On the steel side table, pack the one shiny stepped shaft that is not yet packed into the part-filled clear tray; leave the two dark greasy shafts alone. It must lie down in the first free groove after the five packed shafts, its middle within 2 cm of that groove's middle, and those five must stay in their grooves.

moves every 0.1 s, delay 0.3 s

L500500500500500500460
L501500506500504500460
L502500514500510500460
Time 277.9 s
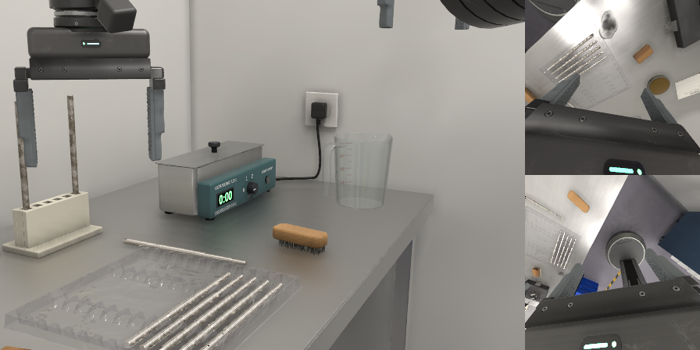C513 R556499460500600500594500533110e621415439 L458535399500600500406500467110e461444341

L503500521501516501460
R501500501 L504500524501519501460
L504500525501520501460
L503499524501520500462
L503500523501521500500
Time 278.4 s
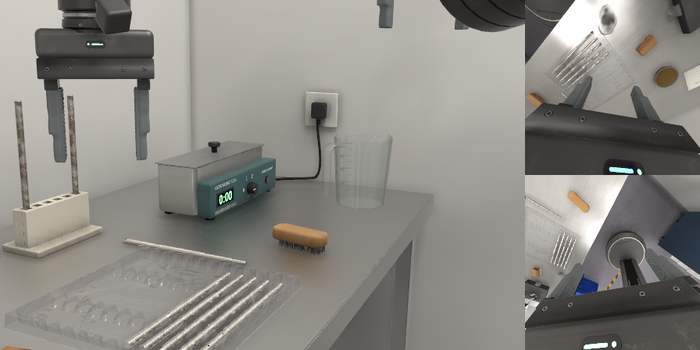C513 R555500460500600500594500533110e621415439 L459535405500600500402500481063e461442346

L503500524501522501500
L503500524501521501500
L503499524501521501500
L504500524501521500500
L504500523501521501500
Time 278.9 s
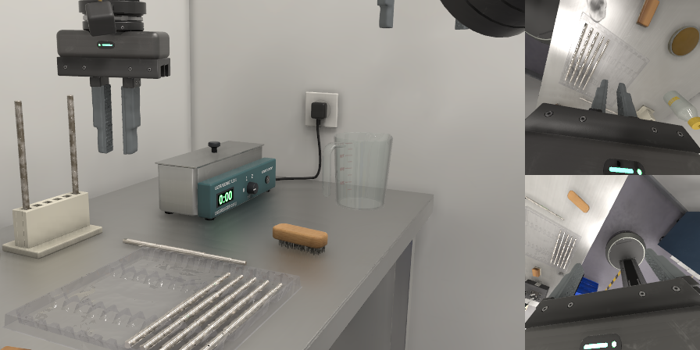C513 R556499460500600500594500533110e621415439 L460535416499600502401499517018e463438358

L503500523501521501500
L503500524502521501500
L503500524501521500500
L504500524501521500500
L503500524501521501500
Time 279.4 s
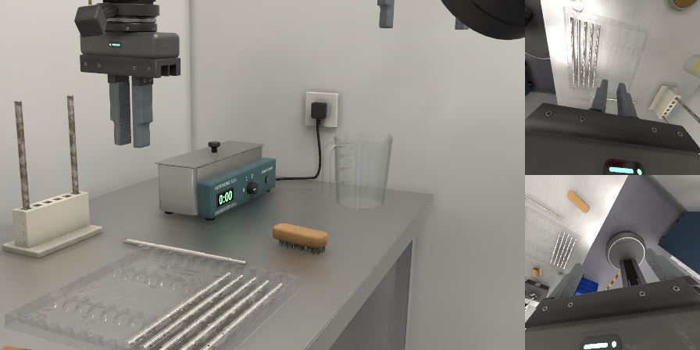C513 R556499460500600500594500533110e621415439 L462535428499600503413497550018e466436369

L503500524501521501500
L503501523501521501500e501506517
L504500523501521500500e501508517
L503501523501520500500e500509516
L503500524501521501500e502507517
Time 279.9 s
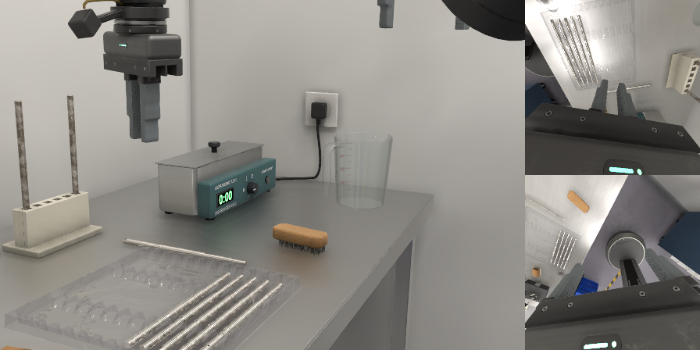C513 R556499460500600500594500533110e621415439 L463535440499600505436496577018e469435380

L504500524501521501500e503506518
L504500524501521501500e505505519
L504501524501521501500e504507518
L503501523501520501500e505507518
L503501523501520500500
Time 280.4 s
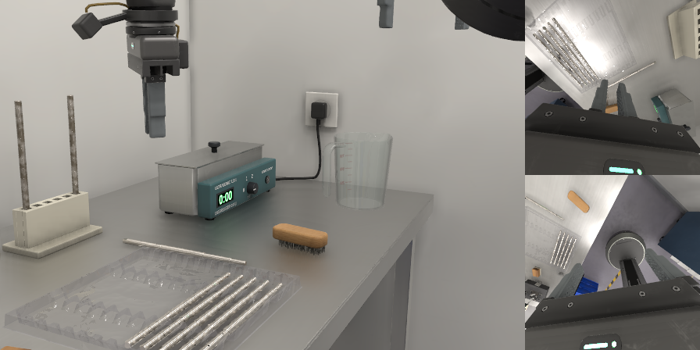C513 R556499460500600500594500533110e621415439 L465535451501600506467494594018e470438388

L504500524501521500500
L504500524502521501500e506507519
L504501524501521501500e506508518
L503501523501521501500e507508519
L503502523501521501500e506511519
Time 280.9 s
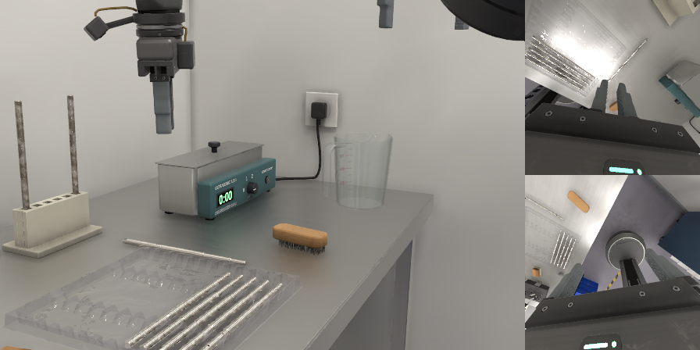C513 R555499460500600500594500533110e621415439 L466536462502600507502493600018e473441398

L504502523501520501500e501520518
L504503524501518501500e498528518
L502503518501513500500e498525515
Le498514507
hold
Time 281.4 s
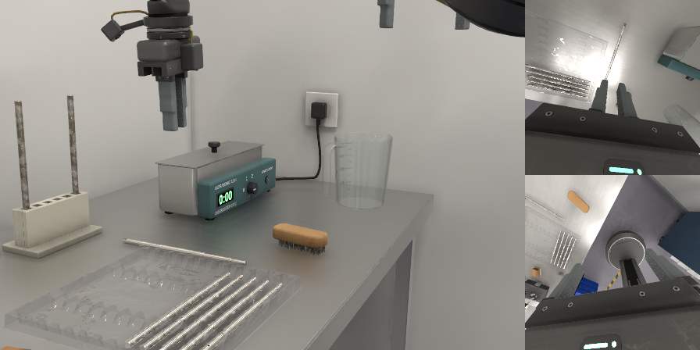C513 R556500460500600500594500533110e621415439 L468537474503600508536492593018e476446408

L501499499
hold
L501500500
R500504501e500504500 L500504500e500504500
R500510500e500510500 L500510500e501510501
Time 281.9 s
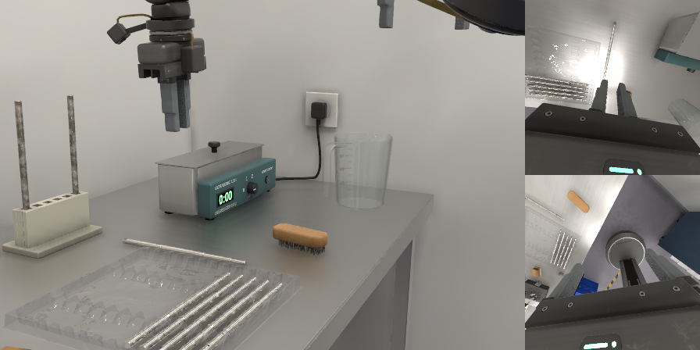C513 R556499460500600500594500533110e621415439 L468537477504600508544491590018e475453411

R500517500e500517500 L500517500e501517501
R500523500e500522501 L500522500e500522501
R500528500e499525502 L500528500e499526501
R500528500e499525502 L500528500e499526501
R500525500e500523501 L500525500e500524501
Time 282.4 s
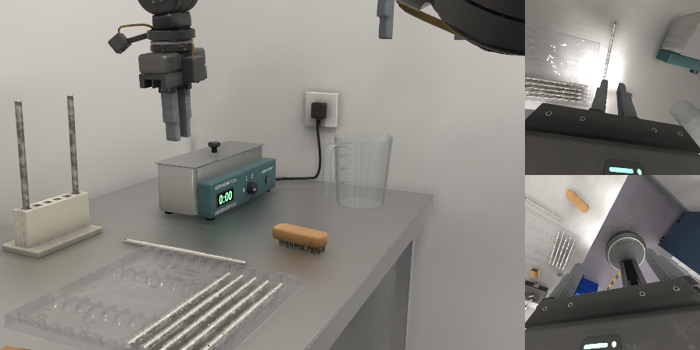C513 R556504460500600500594500533110e621418439 L468542477504600508543491590018e475456411

R501521500e501522500 L500521500e500522500
R501521499e501522499 L500521500e500522500
R501522499e501522499 L501522500e500523500
R500523500e500523500 L501523500e500523500
R500523500e500523500 L500523500e500523500
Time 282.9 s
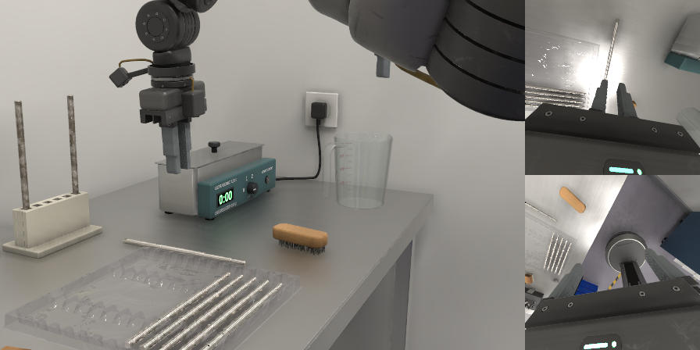C513 R555516460500600500594500533110e621430440 L468554477504600508543491590018e475468411

R500522500e500523500 L500522500e500523500
R501523500e500523500 L500522500e500523500
R501522500e500523500 L500522499e500523500
R501523500e500523500 L500523499e500523500
R500522500e500523500 L500522500e500522500
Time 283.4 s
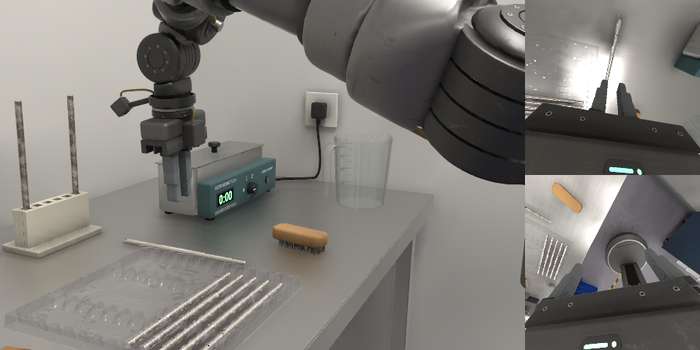C513 R556528460500600500594500533110e621441440 L468566477504600508543491590018e475479411

R500520500e500522499 L500520500e501521500
R500514500e501519497 L500514500e502518500
R500507500 L501507500
hold
hold
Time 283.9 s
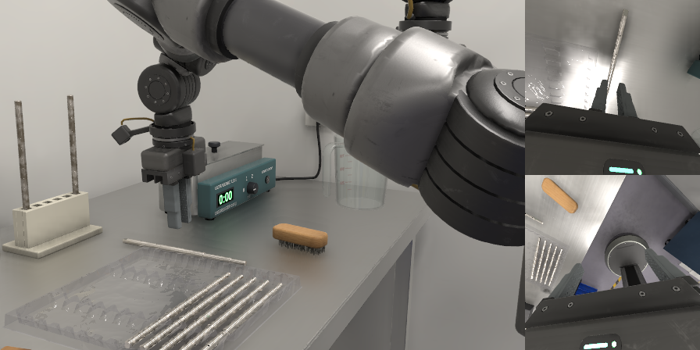C513 R556538460500600500594500533110e621452440 L468576477504600508543491590018e475490411

hold
hold
hold
L500509500
L500517500
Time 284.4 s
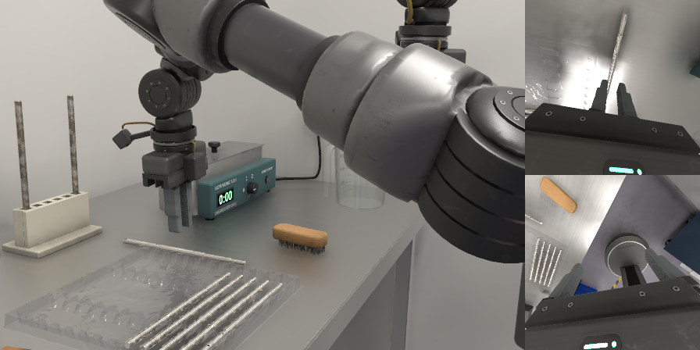C513 R556539460500600500594500533110e621455439 L469577477504600508543491590018e475492411

L500522499
L500520500
L500516500
L501512500
L501507499
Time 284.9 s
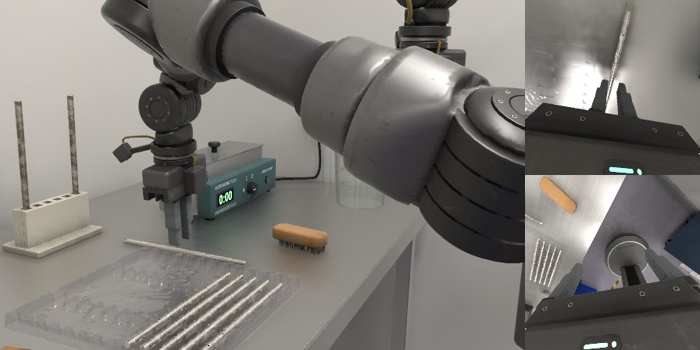C513 R556539460500600500594500533110e621455439 L468584477504600508543491590018e474495412

hold
hold
L500501500500500500483
hold
hold
hold
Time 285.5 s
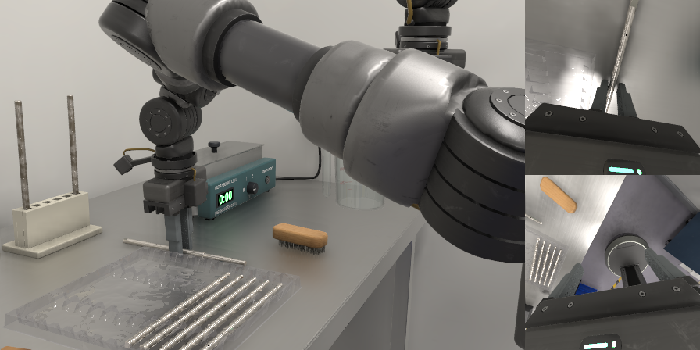C513 R556539460500600500594500533110e621455439 L469587477504600508543491590017e474498412

L500500500
L500494500
L500486499500499500500
L501479497499494500500
L501477493499488500500
L501479488499483500500
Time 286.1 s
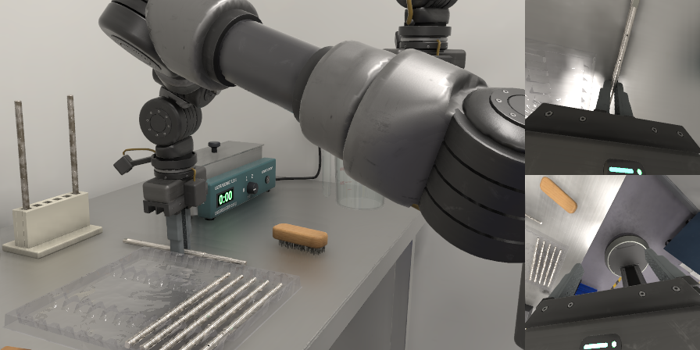C513 R556539460500600500594500533110e621455439 L468587477504600508543491590009e474498412

L500483483499481500500
L501488479499480500500
L501492477498480499500
L502496477499481499500
L502498476498481499500
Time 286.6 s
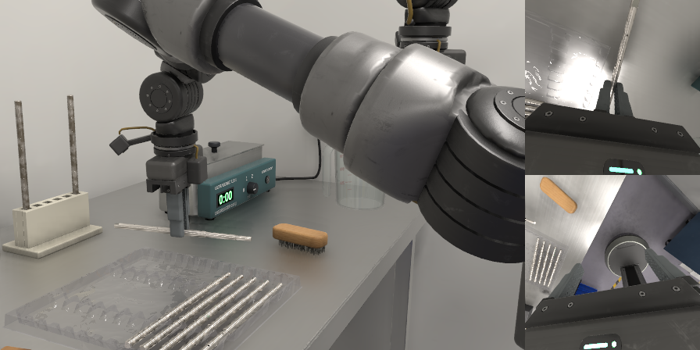C513 R556539460500600500594500533110e621455439 L469578473502600508524492597009e473492407

L502500476499480500500e490497479
L502499476499480500500e494492481
L502500475498480499500e495491481
L501499475498480499500
L501499476498480499500e494496482
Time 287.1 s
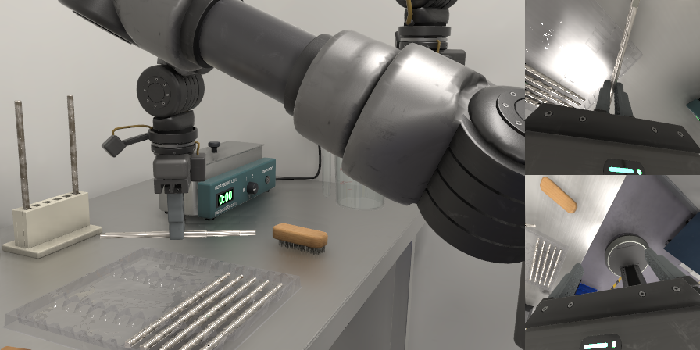C513 R556539460500600500594500533110e621455439 L469576462501600506491494599009e467491398

L501500476499480500500e495494481
L502500476499481499500
L503499475499481499500
L502499475498481499500e495497482
L502499476498480500500e497494483
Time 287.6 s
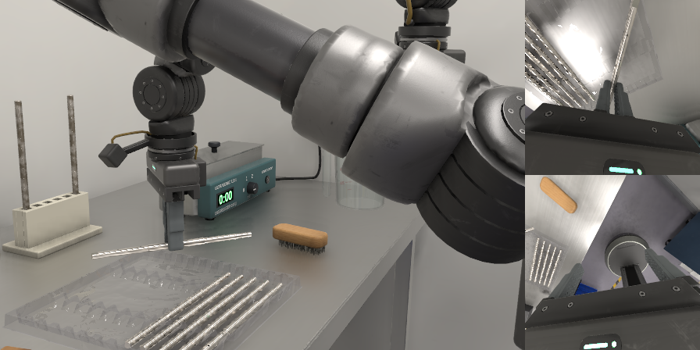C513 R555539460500600500594500533110e621455439 L470576450500600504458496591009e464488388

L502500476498480500500e497496483
L502501476499480500500e495501481
L501504476499480499500
L501507478499481499500
L501512482498482499500
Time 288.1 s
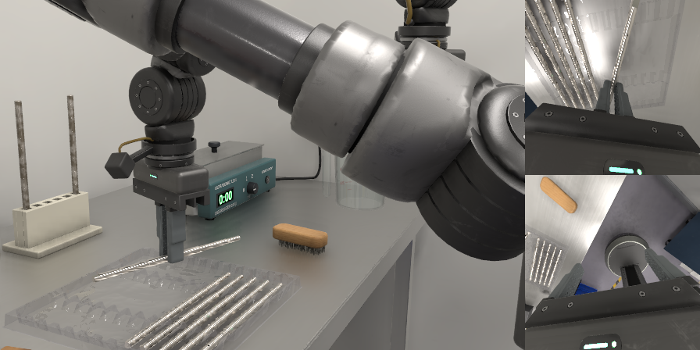C513 R556539460500600500594500533110e621455439 L471576438500600502431498572009e462486379

L501515488498484500500
L501511494499490500500
hold
hold
L501499499500500500500
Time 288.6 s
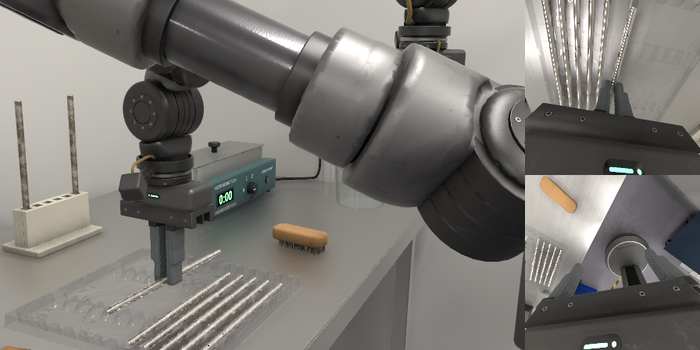C513 R556539460500600500594500533110e621455439 L471580429500600500412500547009e459490372

hold
hold
L500503501
L500507500
L500510500
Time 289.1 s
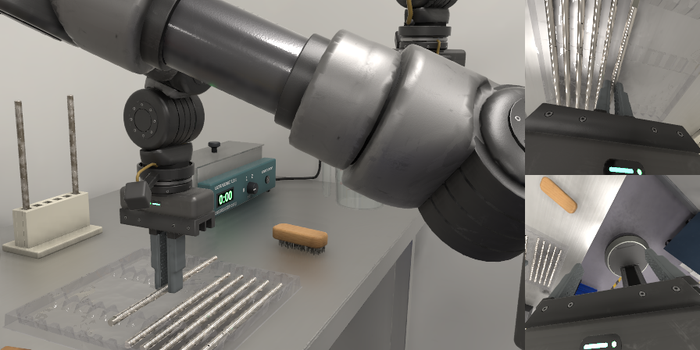C513 R556539460500600500594500533110e621455439 L471582428500600500410500544009e458490372

L501510500
L501509500
L500507500
L500503500
hold
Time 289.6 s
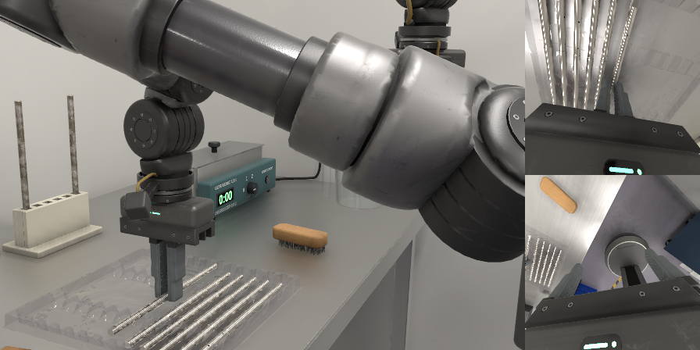C513 R556539460500600500594500533110e621455439 L471585428500600500410500544009e458492373

hold
L500501500500500500510
L500501500500500500503
L500500500
L500495500
L501488500
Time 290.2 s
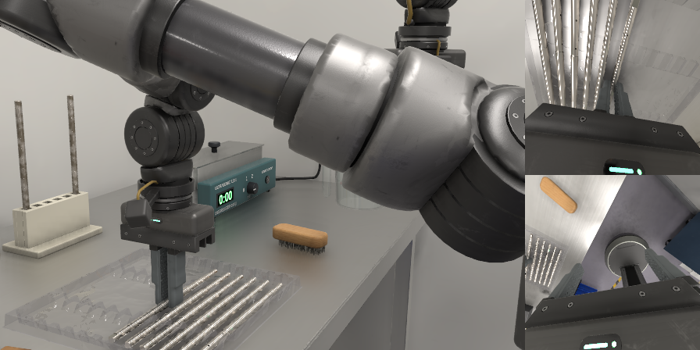C513 R556539460500600500594500533110e621455439 L471587428500600500410500544009e458493374

L501481500
L501479500
L500485500
hold
hold
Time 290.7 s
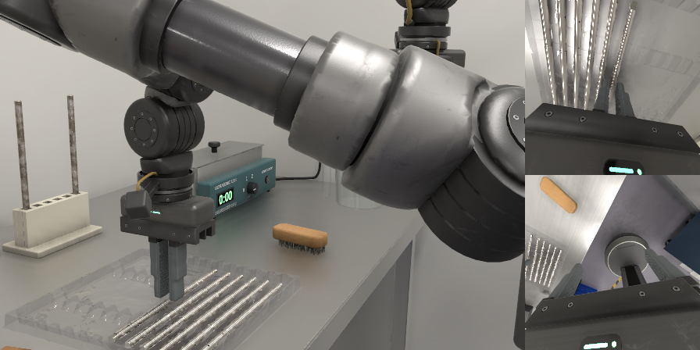C513 R556539460500600500594500533110e621455439 L471583428500600500410500544012e458491373

hold
hold
L504487497500500500540
L507473494500500500540e508480490
L510459491500500500540e514468485
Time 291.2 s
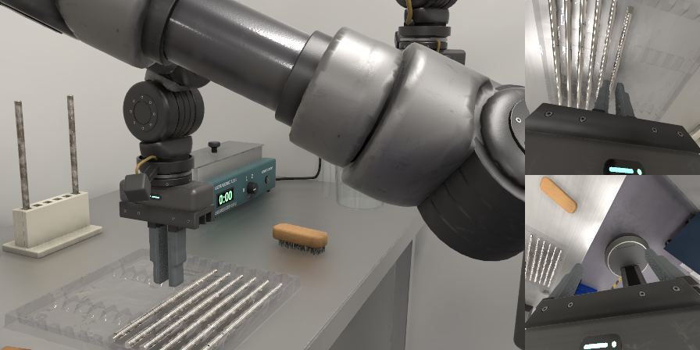C513 R556539460500600500594500533110e621455439 L471579428500600500410500544012e459489372

L512454488500500500540e519461483
L512458489500500500540e518467483
L509466491500500500527e513477486
L504480495
hold
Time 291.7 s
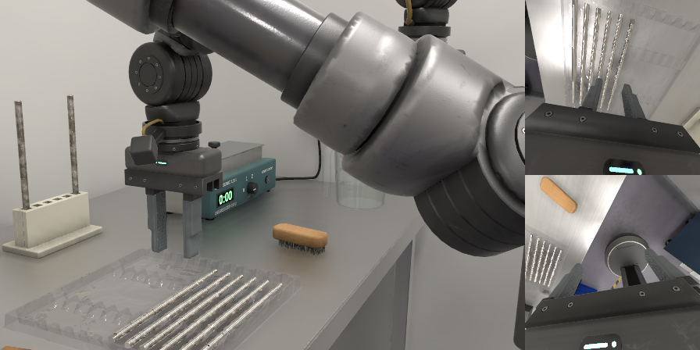C513 R556539460500600500594500533110e621455439 L475566425500600500410500544043e464479366

L500500500
hold
hold
hold
hold
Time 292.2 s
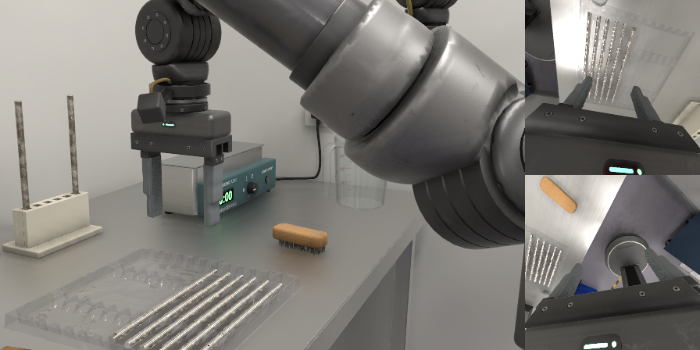C513 R556539460500600500594500533110e621455439 L477557423500600500410500544070e467473363

hold
hold
hold
hold
hold
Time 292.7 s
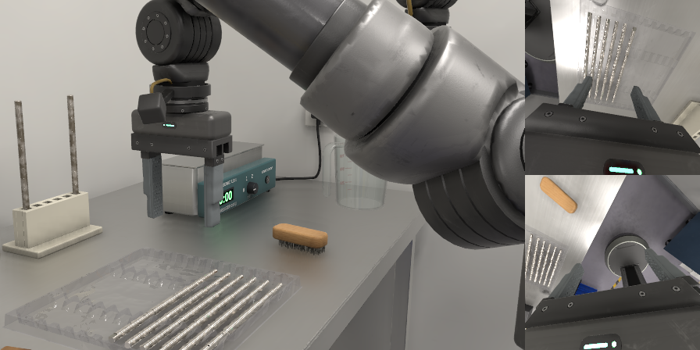C513 R556539460500600500594500533110e621455439 L477557423500600500410500544070e467473363

hold
hold
hold
hold
hold
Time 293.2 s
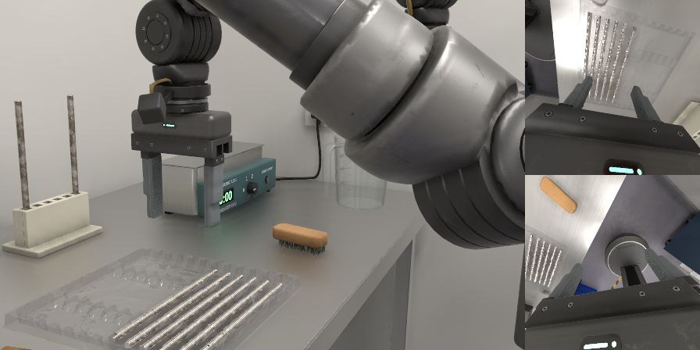C513 R556539460500600500594500533110e621455439 L477557423500600500410500544070e467473363

done
